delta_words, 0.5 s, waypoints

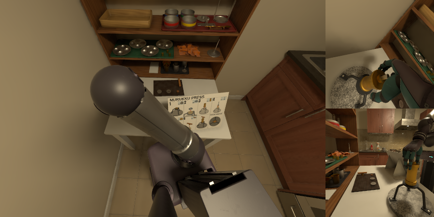R -225 603 489, 2 100 -2, -48 2 88, 69, tips 15 5 124, 24 88 126, 6 88 126, -10 40 66, -21 39 59. Base. Camera 835, 0 85 52, 100 0 0

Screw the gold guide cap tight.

R left 3 up 7 away 1 tipaway 1 ccw 55 tipleft 1 open 1t500500500r500500500l500500500 B500500500
